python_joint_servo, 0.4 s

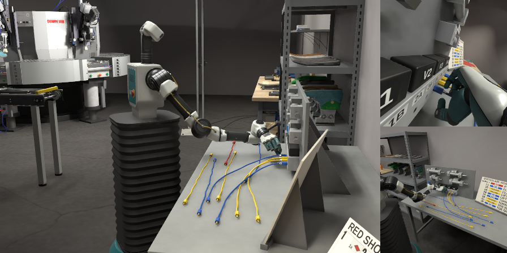R joints 29 27 53 -49 -81 117, 458 -654 69, 14 -62 -77, -42 -74 52, 13, tips 17 27 106, 18 67 108, 6 43 74, -10 40 65, -22 40 58. Torso joints 373. Base. Camera -716 -2204 651, 40 89 -22, 91 -41 -1
arm.servo_j([0.498, 0.478, 0.918, -0.853, -1.407, 2.039])
arm.gripper.move(0.013)
arm.move_thumb(0.017, 0.027, 0.106)
arm.move_index(0.018, 0.067, 0.108)
arm.move_middle(0.006, 0.043, 0.074)
arm.move_ring(-0.010, 0.040, 0.065)
arm.move_little(-0.022, 0.040, 0.058)
torso.move(0.373)
base.move(0.000, 0.000, 0.000)

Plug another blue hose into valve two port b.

arm.servo_j([0.356, 0.445, 1.276, -0.735, -1.419, 1.788])
arm.move_thumb(0.018, 0.027, 0.107)
arm.move_middle(0.006, 0.044, 0.073)
arm.move_ring(-0.010, 0.041, 0.065)
arm.move_little(-0.021, 0.040, 0.059)
